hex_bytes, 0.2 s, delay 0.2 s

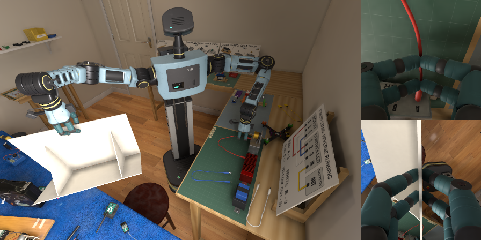R -455 409 494, -5 99 16, -28 -17 94, 0, tips 19 -6 130, 19 6 130, -19 6 130, -19 -6 130. L 332 781 765, 1 100 0, 40 0 92, 0, tips 19 5 110, 19 -7 110, -19 -6 110, -19 6 110. Base. Camera 800, -5 62 78, 100 8 0

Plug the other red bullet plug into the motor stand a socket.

802805800800800800FFF800800800800800800800800800800800800800800800800800800D848008398048007CD80B8007B980C80084680B800800800
